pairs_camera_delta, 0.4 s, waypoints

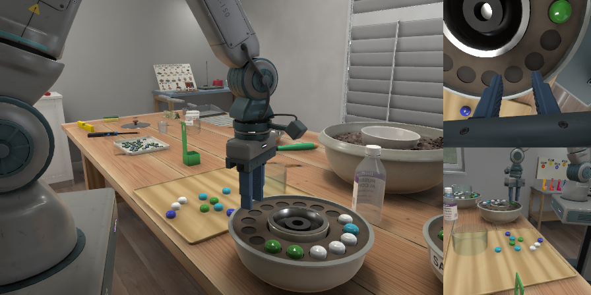R 58 97 626, 3 96 27, -54 24 -81, 34. Camera 398, -2 -96 -27

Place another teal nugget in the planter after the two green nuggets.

position x=-45 y=-10 z=+146 rotation rx=+0.2 ry=+0.0 rz=+0.0
